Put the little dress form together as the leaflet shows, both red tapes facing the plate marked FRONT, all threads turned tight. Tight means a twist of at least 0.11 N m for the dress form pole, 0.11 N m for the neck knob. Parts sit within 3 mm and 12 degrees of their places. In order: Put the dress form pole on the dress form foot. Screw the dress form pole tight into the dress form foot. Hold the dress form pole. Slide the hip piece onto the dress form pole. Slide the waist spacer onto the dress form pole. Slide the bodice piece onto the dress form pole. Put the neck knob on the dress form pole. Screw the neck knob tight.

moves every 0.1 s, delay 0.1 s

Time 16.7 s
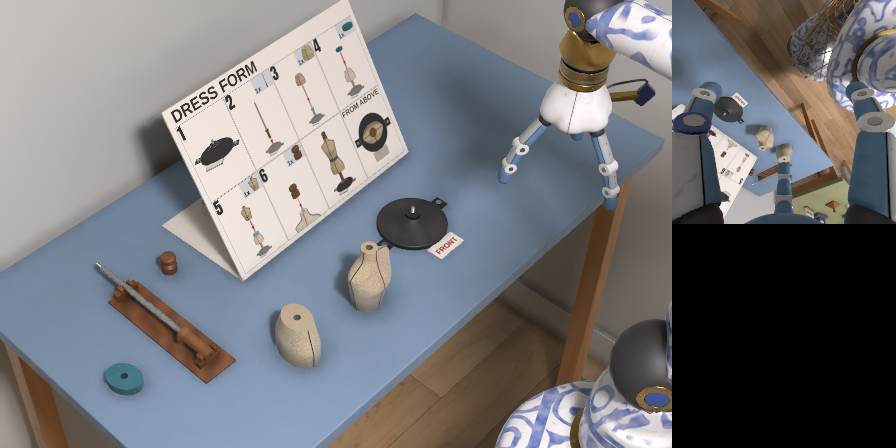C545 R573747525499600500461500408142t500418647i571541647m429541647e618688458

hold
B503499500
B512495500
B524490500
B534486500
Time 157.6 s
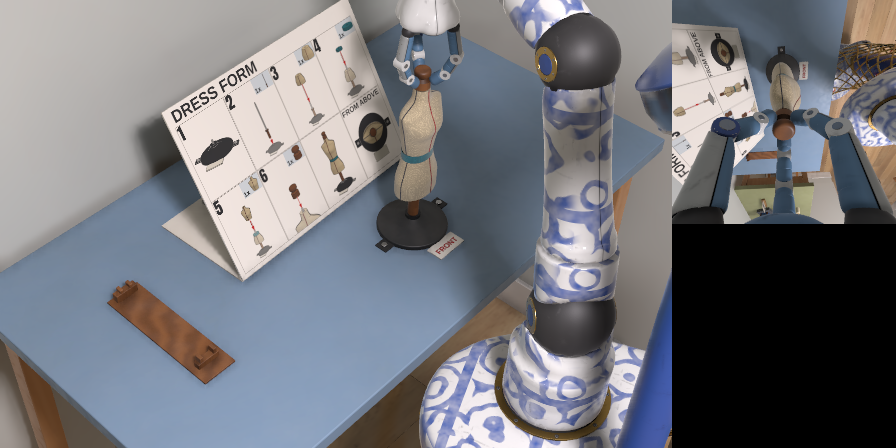C545 R530746578500600498513498401018t500483646i515508646m485509647e564688506

R500500499500549498500t500506498i493497497m508494496
R500500500500555498500t500507497i491496496m509493495
R500500500500556499500t500508497i490496496m510492495
R500500500500557499500t500509496i489495495m511492494
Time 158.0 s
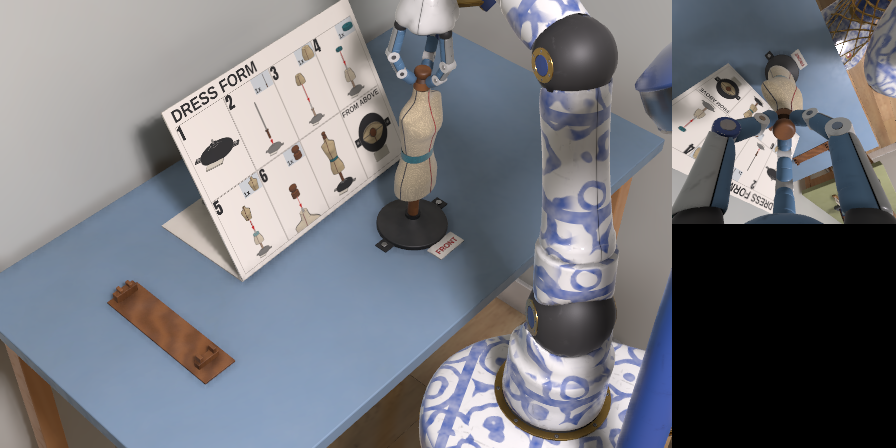C545 R530746578500600498454499411018t500483646i514508646m485509646e563688506

R500500500499558499500i488494494m511491494
R500500500499557498500t500510496i487494493m513490493
R500500500499556498500
R500501500500557498500m512490493
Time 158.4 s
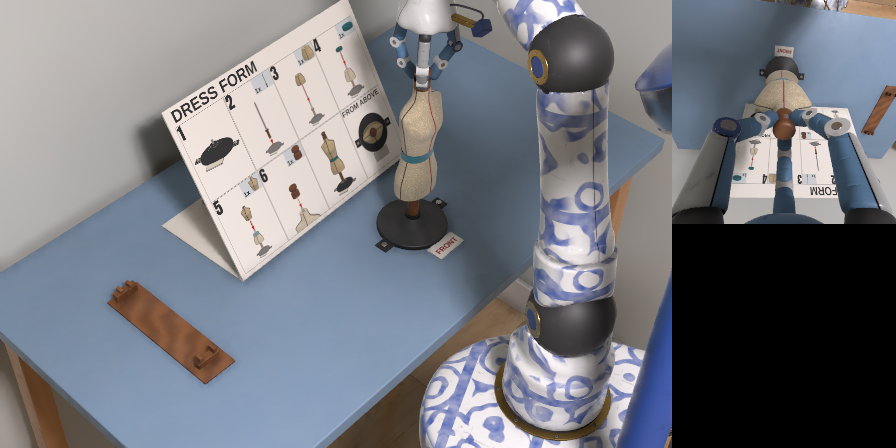C545 R530746578500600498403499474017t500484646i514508646m486509646e562688505

R500501500500557499500
R500500500500557499500
R500500501499557499500
R500501501499557499500
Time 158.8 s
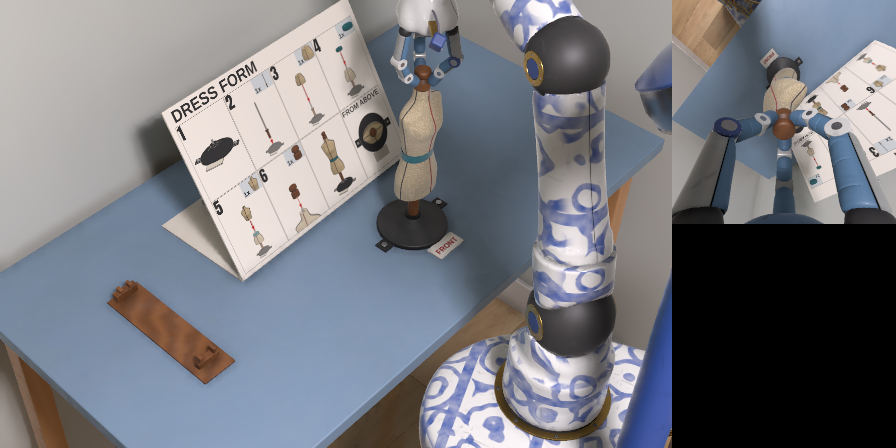C545 R530746578500600499416500554017t500484646i514508646m486509646e561688504

R500501500499557499500
R501501500500557498500e501500501
R501501500500557498500
R501500500500557499500
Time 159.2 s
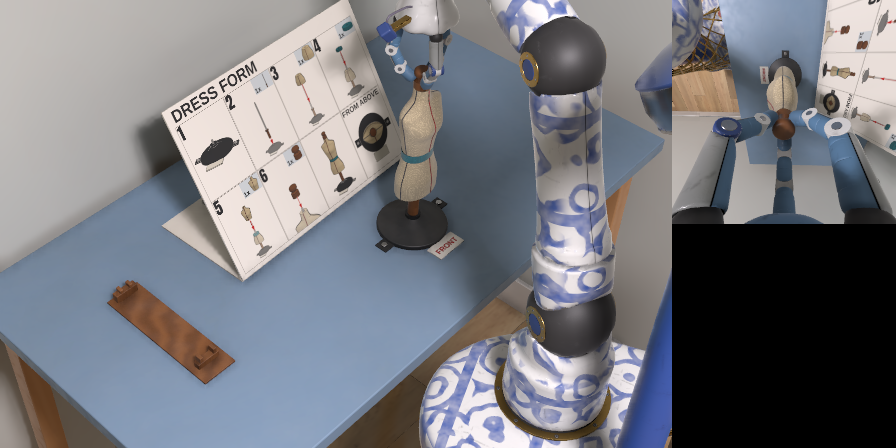C545 R530746578500600499493501600016t500484646i514507646m486509646e560688504

R501500500499557499500
R501501500499557499500
R501501500500557499500t500510495i486496493m511489493
R501500500500557499500
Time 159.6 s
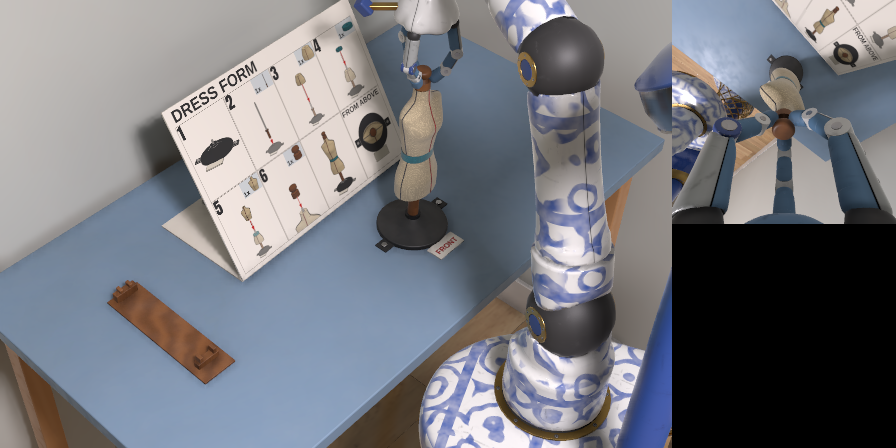C545 R530746578500600498561502579016t500484647i514507646m486509646e559688504

R500500500500557498500
R500500499500557498500
R501500499500557499500
R501500499500557499500
